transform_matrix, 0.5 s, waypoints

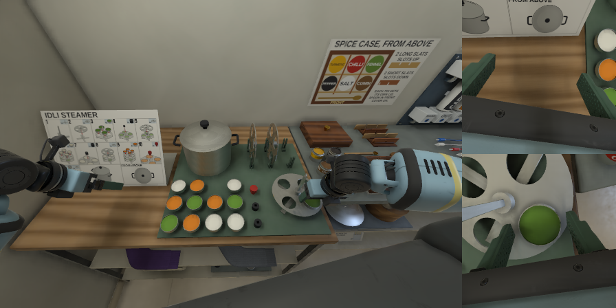R 390 -354 66, 24 -5 -97, -20 -98 0, 70. L 530 304 163, 46 -22 -86, -43 -90 0, 110. Base. Head -12 45. Camera 164 -17 573, 69 -15 -71, -21 -98 0
right matrix: 0.951 -0.202 0.236 0.390 -0.196 -0.979 -0.049 -0.354 0.241 0.001 -0.971 0.066; gripper: 0.070
left matrix: 0.778 -0.430 0.457 0.530 -0.370 -0.903 -0.219 0.304 0.507 0.001 -0.862 0.163; gripper: 0.110
base: 0.000 0.000 0.000
head: -0.211 0.783

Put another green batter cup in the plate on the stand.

right matrix: 0.981 -0.076 0.181 0.403 -0.073 -0.997 -0.021 -0.296 0.182 0.007 -0.983 0.106
left matrix: 0.778 -0.430 0.458 0.531 -0.370 -0.903 -0.219 0.303 0.508 0.001 -0.862 0.163
